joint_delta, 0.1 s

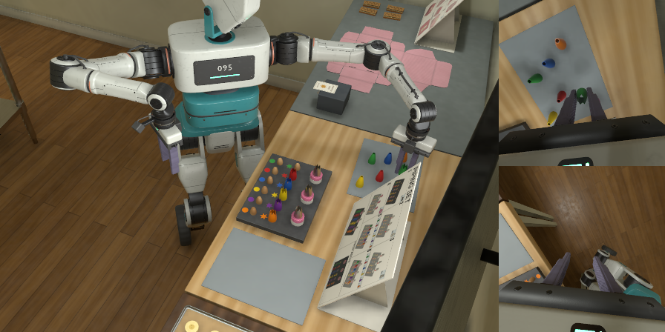R joints 124 52 -109 118 -69 88 132, 381 -220 176, 0 0 -100, -94 -34 0, 57. L joints 100 70 -105 69 95 -85 -50, 475 556 70, 1 1 -100, 75 66 1, 26. Torso joints 297. Base. Camera 1446 -227 1223, -68 17 -71, 22 98 2

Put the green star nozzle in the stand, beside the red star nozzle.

R499500499501498499501500 L517534515631489474619474 B500500500
